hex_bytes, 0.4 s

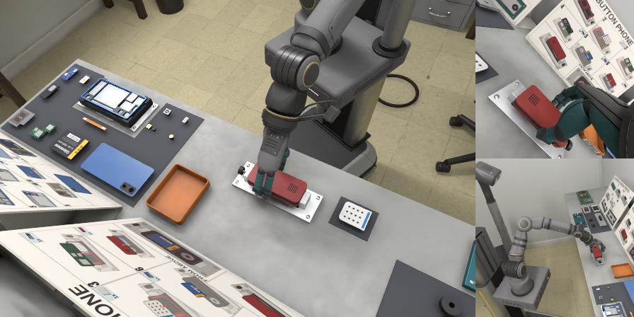R 15 579 329, 1 100 0, -51 0 -86, 48, tips 13 8 105, 17 69 105, 4 69 105. Base. Camera 626, -8 83 55, 100 9 0

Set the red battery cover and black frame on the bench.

8008008008008008009F180184F7FA8017D57FB7FF7EE7FD800800800
